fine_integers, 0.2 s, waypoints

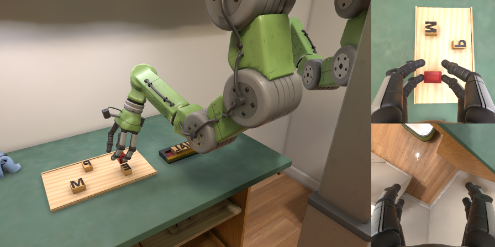R 433 -405 170, 0 0 -100, 82 57 0, 126, tips 18 -74 147, 18 74 147, -18 74 147, -18 -74 147. L 465 330 88, 2 43 -90, 100 -3 0, 32, tips 18 24 146, 18 -24 147, -18 -26 148, -18 26 147. Base. Camera -263 550 552, 75 -50 -44, -55 -83 0
43281,-40488,17049,-14534,-27824,-58,12610,1842,-7385,14667,1842,7366,14673,-1842,7367,14672,-1842,-7367,14672,46550,33036,8846,-20118,-19447,-4608,3179,1843,2378,14624,1842,-2401,14669,-1842,-2627,14759,-1842,2577,14742,0,0,0

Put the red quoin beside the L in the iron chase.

43286,-40463,17061,-14535,-27827,-67,12610,1842,-7381,14668,1842,7362,14674,-1842,7362,14674,-1842,-7362,14674,46655,25945,8589,-19888,-19736,-4472,3221,1842,2395,14628,1842,-2430,14677,-1842,-1822,14559,-1842,1822,14480,-3,0,-1
